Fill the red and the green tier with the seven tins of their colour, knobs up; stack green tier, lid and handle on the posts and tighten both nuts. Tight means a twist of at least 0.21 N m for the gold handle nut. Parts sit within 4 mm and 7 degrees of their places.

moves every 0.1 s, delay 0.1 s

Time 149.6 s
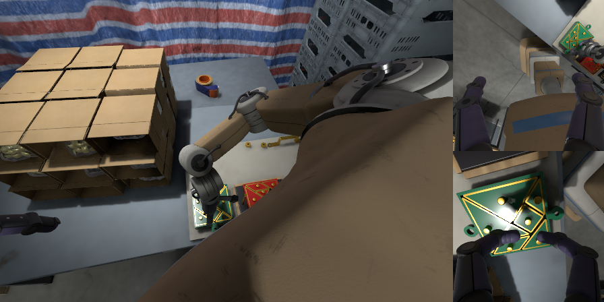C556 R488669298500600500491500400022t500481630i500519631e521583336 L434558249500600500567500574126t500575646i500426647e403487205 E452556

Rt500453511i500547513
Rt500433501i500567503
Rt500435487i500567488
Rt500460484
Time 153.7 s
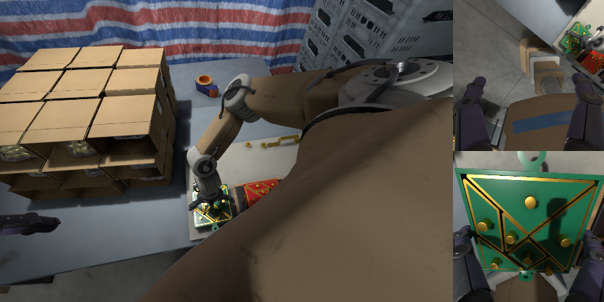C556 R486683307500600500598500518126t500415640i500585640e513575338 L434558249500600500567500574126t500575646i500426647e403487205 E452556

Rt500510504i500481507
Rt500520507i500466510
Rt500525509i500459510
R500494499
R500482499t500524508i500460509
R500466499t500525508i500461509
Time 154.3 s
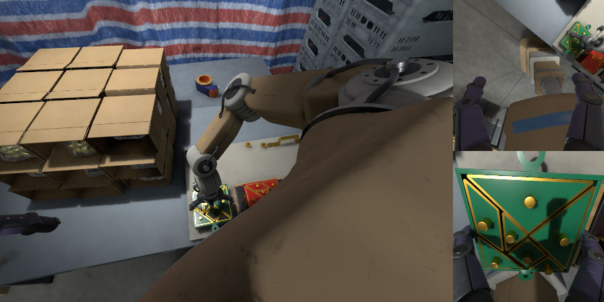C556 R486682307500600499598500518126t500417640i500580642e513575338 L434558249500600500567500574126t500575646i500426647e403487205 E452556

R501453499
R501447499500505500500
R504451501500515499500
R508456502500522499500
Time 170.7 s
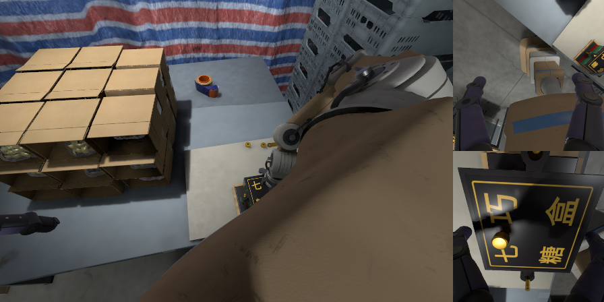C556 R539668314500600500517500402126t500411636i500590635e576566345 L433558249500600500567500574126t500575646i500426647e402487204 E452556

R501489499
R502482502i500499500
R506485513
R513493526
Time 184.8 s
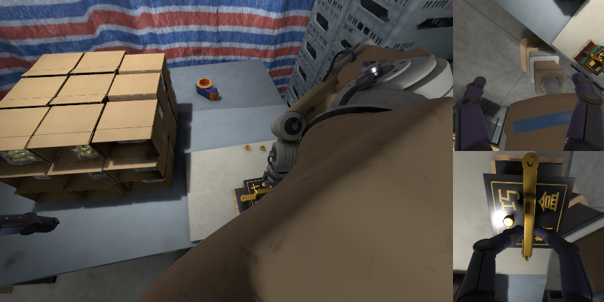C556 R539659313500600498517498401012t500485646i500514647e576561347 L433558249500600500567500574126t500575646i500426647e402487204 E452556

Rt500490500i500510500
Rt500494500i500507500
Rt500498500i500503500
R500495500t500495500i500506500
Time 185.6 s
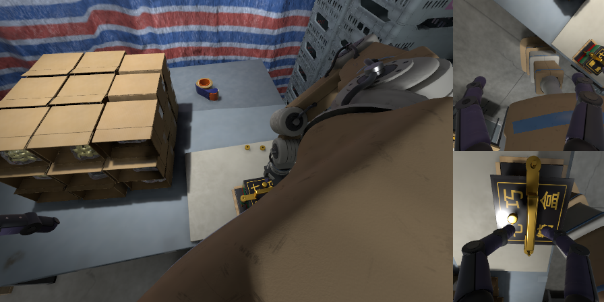C556 R539655316500600500517500401040t500471646i500528647e577558348 L433558249500600500567500574126t500575646i500426647e402487204 E452556

R490495560501501500500
R490498565501502500500
R489498566500502500500
R489498566
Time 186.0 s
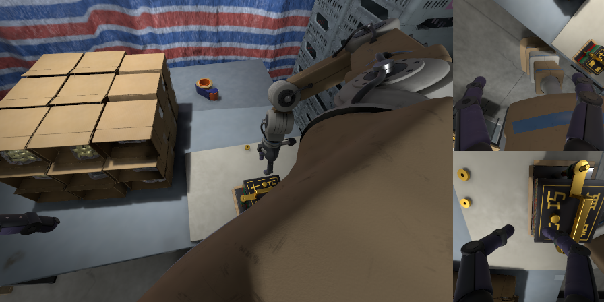C556 R535653340500600500515500401042t500471646i500529647e579551348 L433558249500600500567500574126t500575646i500426647e402487204 E452556

R489498566501501500500
R490498563501502500500
R491499555501502500500
R493505544
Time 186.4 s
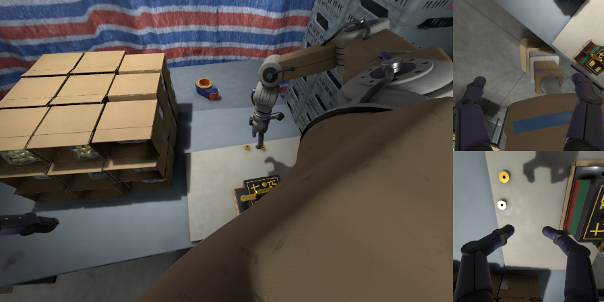C556 R531653368499600499513499401042t500471646i500529647e572552351 L433558249500600500567500574126t500575646i500426647e402487204 E452556

R495517533502501500500
R497531521
R498545512502501499500
R499552506
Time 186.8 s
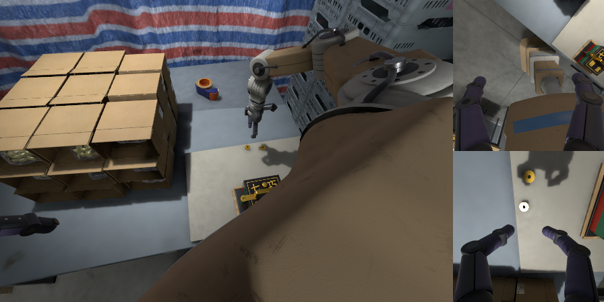C556 R528660383499600499511499401042t500471646i500529647e561558353 L433558249500600500567500574126t500575646i500426647e402487204 E452556

R500547501
R501534498
R502517497
hold
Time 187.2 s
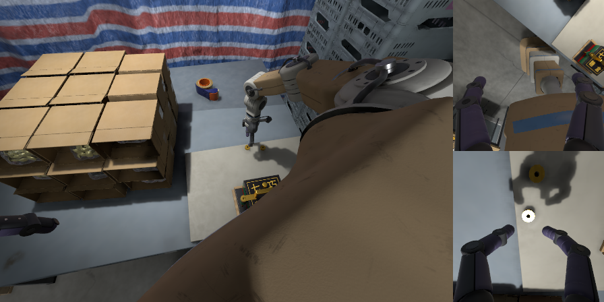C556 R528679385500600499510499401042t500471646i500529647e547571349 L433558249500600500567500574126t500575646i500426647e402487204 E452556

R501499498
hold
hold
hold
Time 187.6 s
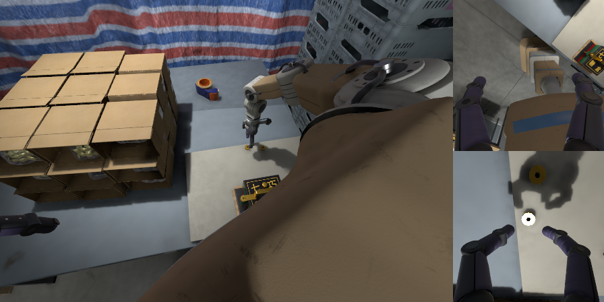C556 R528680385500600500510500401042t500471646i500529647e546572349 L433558249500600500567500574126t500575646i500426647e402487204 E452556

hold
R500498497
hold
R501498497
hold
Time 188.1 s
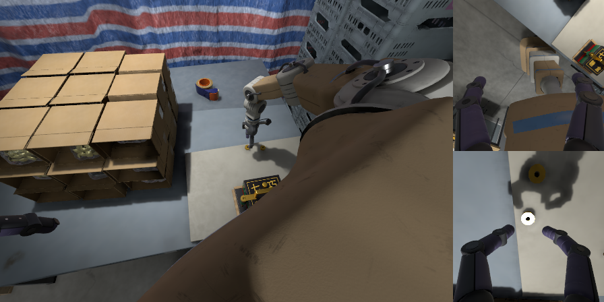C556 R528681385500600500510500401042t500471646i500529647e546572349 L433558249500600500567500574126t500575646i500426647e402487204 E452556

hold
hold
R500501498e496503500 L500503498e500504501
R500508498e496512500 L500510498e500511502
R500515498e497520499 L500516498e500518502
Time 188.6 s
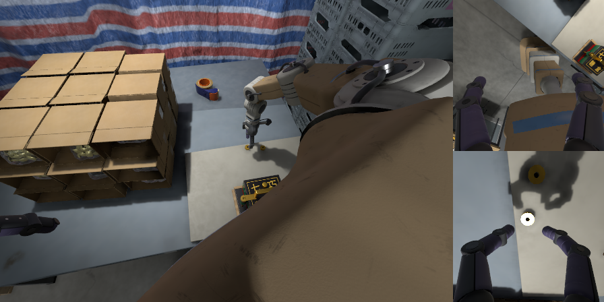C556 R528681385500600500510500401042t500471646i500529647e547572349 L433558249500600500567500574126t500575646i500426647e402487204 E452556

R501516498e498522499 L501517498e501519501
R500510499e498516499 L501511498e501513501
hold
hold
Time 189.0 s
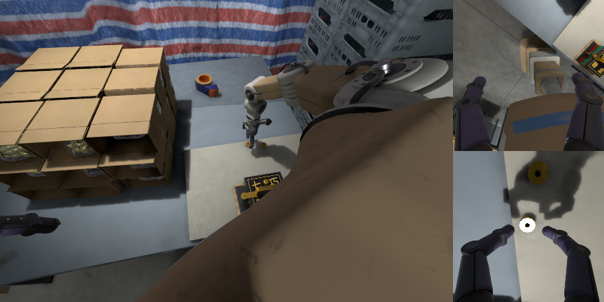C556 R529681385500600500510500401042t500471646i500529647e547573349 L434558249500600500567500574126t500575646i500426647e402488204 E452556

hold
hold
L500500498
R501501498
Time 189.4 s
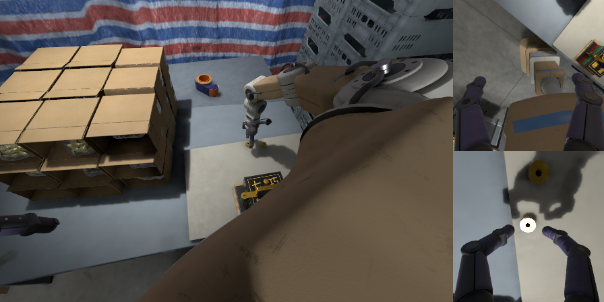C556 R528681385500600500510500401042t500471646i500529647e547573349 L433558249500600500567500574126t500575646i500426647e402487204 E452556

R501506498499500500500
R501511498
R500511498
R500507498t500505500i500495500
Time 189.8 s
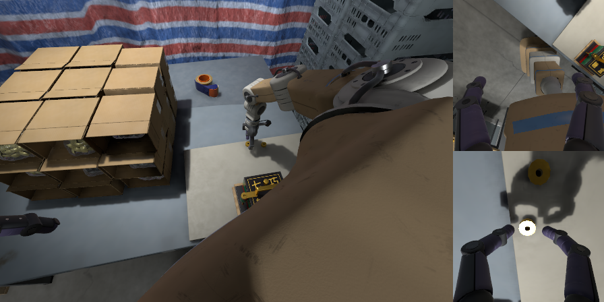C556 R528684385500600499510499401042t500471646i500529647e541576347 L433558249500600500567500574126t500575646i500426647e402487204 E452556

hold
R500498498i500494500
Rt500504500i500494500
Rt500504500i500494500
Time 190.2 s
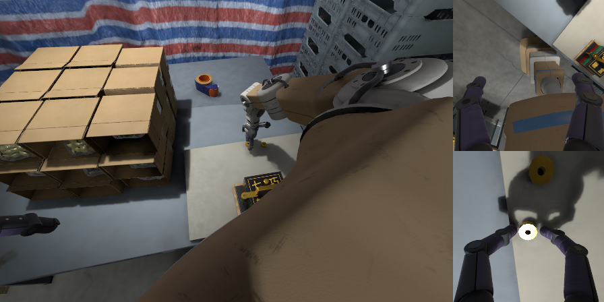C556 R529686385500600499510499401033t500475646i500524647e535579344 L434558249500600500567500574126t500575646i500426647e402487204 E452556

Rt500504500i500494500
Rt500504500i500494500
Rt500504499i500493498
Rt500511496i500483493
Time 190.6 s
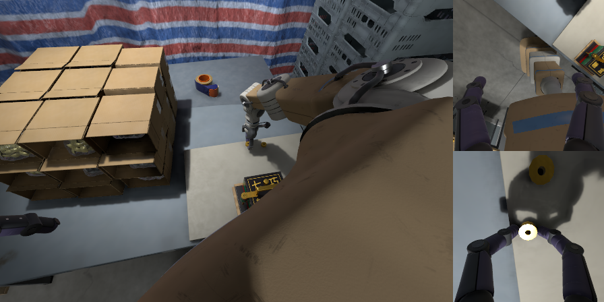C556 R528686385500600499510499401025t500478646i500520647e535579343 L433558249500600500567500574126t500575646i500426647e402487204 E452556

Rt500517493i500475488
R501494496500501500500i500475488
R501480497t500518493i500475489
R500466498
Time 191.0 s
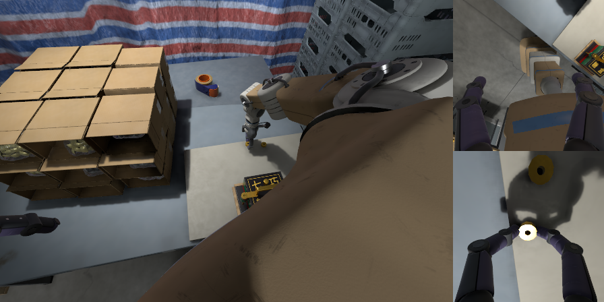C556 R528686385500600499510499400021t500480645i500517646e537578344 L433558249500600500567500574126t500575646i500426647e402487204 E452556

R500451499501499500500
R500440497500498500500e540459515
R499440491500498500500
R499452483499498500500
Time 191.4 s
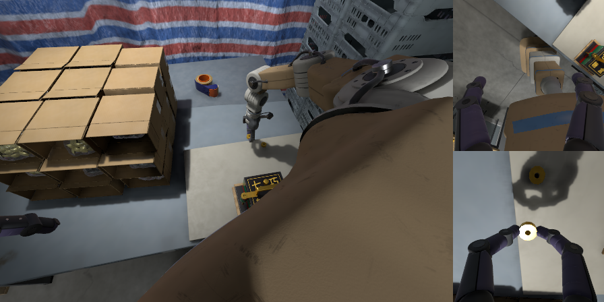C556 R528668385500600501511501401021t500480645i500518646e556565351 L433558249500600500567500574126t500575646i500426647e402487204 E452556

R497466474499498500500
R496480466498498500500
R494490453498497500500
R492496442499496500500
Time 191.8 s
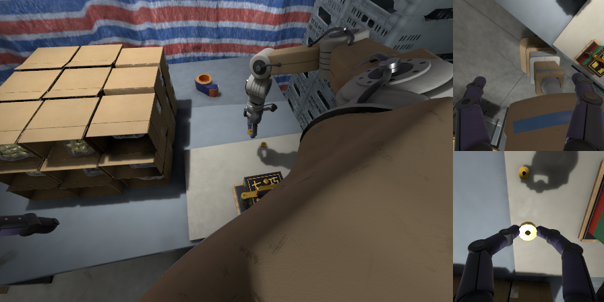C556 R527653376500600501514501401021t500480645i500518646e567556352 L433558249500600500567500574126t500575646i500426647e402487204 E452556

R491499434499496500500
R491499430499496500500
R491499430499496500500
R490499429499496500500
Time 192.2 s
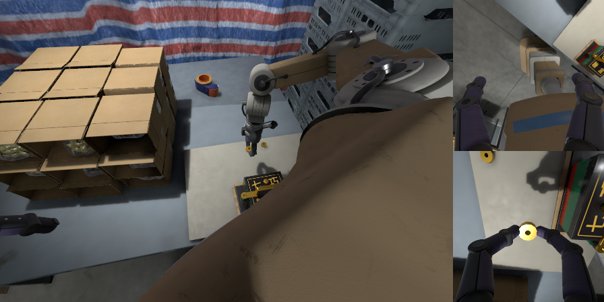C556 R523652350500600501519501402021t500480645i500518646e570557351 L433558249500600500567500574126t500575646i500426647e402487204 E452556

R490499432499497500500e471518502
R490499431499496500500e455517504
R491499442499497500500e449512504
R493499454499498500500e450509501
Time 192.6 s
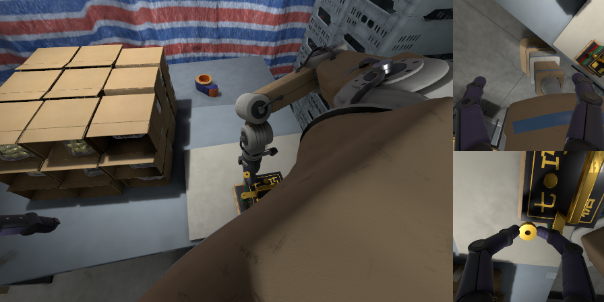C556 R519652322500600501525501403021t500480645i500518646e558565351 L433558249500600500567500574126t500575646i500426647e402487205 E452556

R497498473e467503500
hold
hold
R500499499
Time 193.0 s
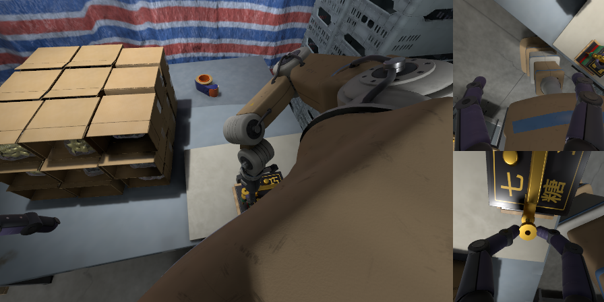C556 R518652309500600500527500404021t500480645i500518646e544567352 L434558249500600500567500574126t500575646i500426647e403487205 E452556

R500499499500499500500
R500500498
R501501498500500500500
R501502498e498497501
